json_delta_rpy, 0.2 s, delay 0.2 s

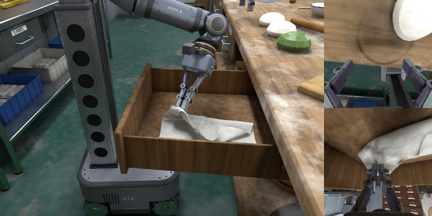R 219 -331 719, -39 -51 -77, 80 -60 0, 3. L 532 217 854, 0 0 -100, 0 -100 0, 106. Camera 164 -908 1079, 0 84 -54, 100 -1 -3

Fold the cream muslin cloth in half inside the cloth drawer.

{"right": {"position": {"x": -3.2, "y": -5.0, "z": -4.5}, "rotation": {"roll": 3.3, "pitch": -2.5, "yaw": -0.1}, "grip": 0.06}}
